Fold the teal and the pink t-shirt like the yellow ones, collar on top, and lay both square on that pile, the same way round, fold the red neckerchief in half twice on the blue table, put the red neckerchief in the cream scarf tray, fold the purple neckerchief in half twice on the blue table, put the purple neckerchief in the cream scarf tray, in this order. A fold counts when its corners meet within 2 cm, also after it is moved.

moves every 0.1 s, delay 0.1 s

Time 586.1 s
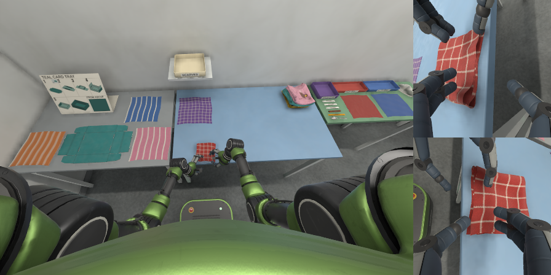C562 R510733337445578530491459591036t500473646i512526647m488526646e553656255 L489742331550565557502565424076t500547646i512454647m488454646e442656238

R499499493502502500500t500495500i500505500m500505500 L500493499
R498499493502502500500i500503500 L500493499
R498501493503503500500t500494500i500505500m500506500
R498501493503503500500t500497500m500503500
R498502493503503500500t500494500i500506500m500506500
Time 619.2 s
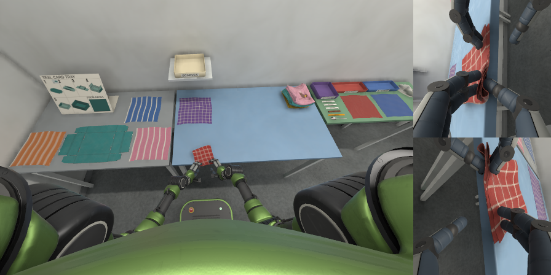C561 R509746329447556563498425566047t500469645i512530646m488535647e558655235 L487741328549536579501591458002t500510645i512490646m488491646e437654225

R501500498506500500500m500495500
R501500498506500500500t500503500i500497500m500495500
R501500498507500501500m500494499
R501499498507501501500t500503500i500497500
R501500498507500501500m500494499
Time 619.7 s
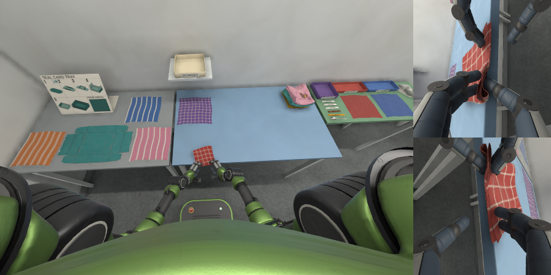C561 R509746328446551567498420559039t500473645i512526646m488531647e559655233 L487741328549536579501591458002t500510645i512490646m488491646e437654225

R501500498507500500500t500502500i500497500m500495500
R501500498507500500500m500495500
R501500498507500500500t500502500i500498500m500495500
R501500498507500500500m500494500
R501500499506500500500t500502500
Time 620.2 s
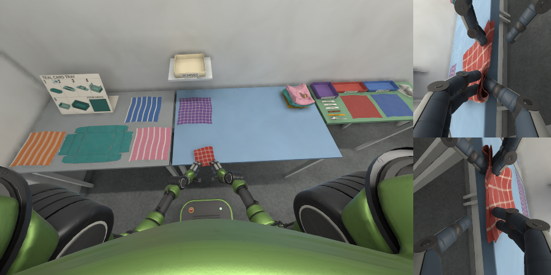C561 R509746328446544572499414552033t500475645i512523646m488528647e560655231 L487741328549536579501591458002t500510645i512490646m488491646e437654225

R501500498506500500500i500499500m500498499
R501500498505501500500t500508498i500494499m500493498
R501500499504501500500t500502500i500499500m500496499
Rt500508498i500494499m500491498
R500500499t500499501i500500501m500499500
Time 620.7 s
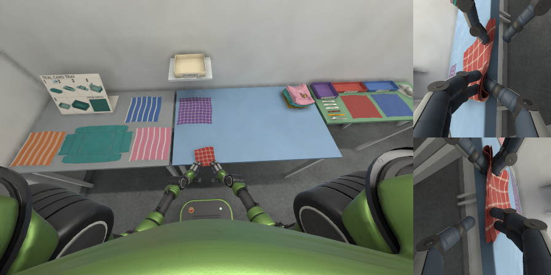C561 R510746328447539575499411545025t500480645i512520646m488525647e561654230 L487741328549536579501591458002t500510645i512490646m488491646e437654225

Rt500496501i500502501m500497500
Rm500497500
Rm500496500
Rt500499500m500495500
Rm500494499
hold
Rm500493499 L500500500m500499500
